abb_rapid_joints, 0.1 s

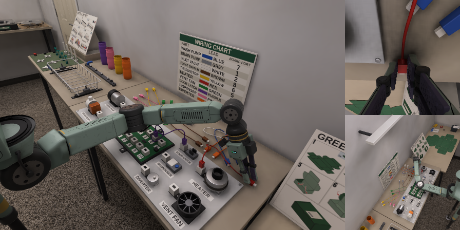R joints -9 83 70 74 91 82 -155, 783 -384 886, 2 -46 -89, 100 4 1, 16. Torso joints 620. Base. Camera 271 -530 1450, 56 60 -57, 74 -67 3
MoveAbsJ [-8.6,82.8,70.0,74.1,91.5,81.7,-155.2], vmax, fine, tool0;
g_MoveTo 15.6;
Set_torso [619.9];
Set_base [0.0,0.0,0.0];

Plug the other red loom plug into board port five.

MoveAbsJ [-8.3,83.0,70.0,73.6,91.2,82.1,-155.2], vmax, fine, tool0;
g_MoveTo 0.3;
Set_base [-0.1,0.0,0.0];
